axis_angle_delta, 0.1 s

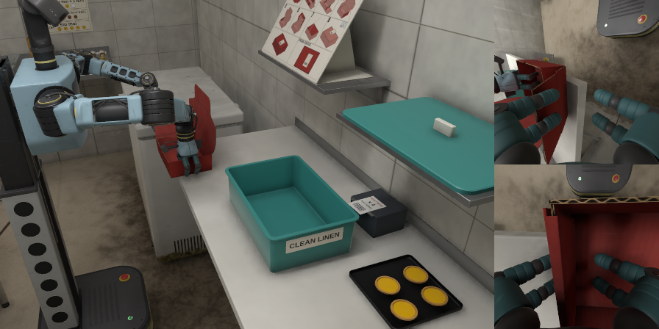R 442 -93 851, 0 -7 -100, -3 100 -7, 42, tips 19 -29 113, 19 29 113, -19 29 113, -19 -28 113. L 393 213 906, 2 -71 -71, -2 70 -71, 41, tips 19 29 113, 19 -29 113, -19 -28 113, -19 29 113. Base. Camera 209 -1389 1602, 29 83 -48, 94 -34 -1

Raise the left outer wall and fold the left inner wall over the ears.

right position: 0.0 0.0 -0.6; rotation: -0.98 0.21 0.00 0.9; gripper: 4.7; thumb: 0.0 0.0 0.0; index: 0.0 0.8 0.3; middle: 0.0 0.6 0.3; ring: 0.0 0.0 0.0
left position: 1.9 -3.5 1.5; rotation: -0.23 -0.75 0.62 0.1; gripper: 4.1; thumb: 0.0 0.0 0.0; index: 0.0 0.0 -0.1; middle: 0.0 0.0 0.0; ring: 0.0 0.0 0.0
base: 0.0 0.0 0.0
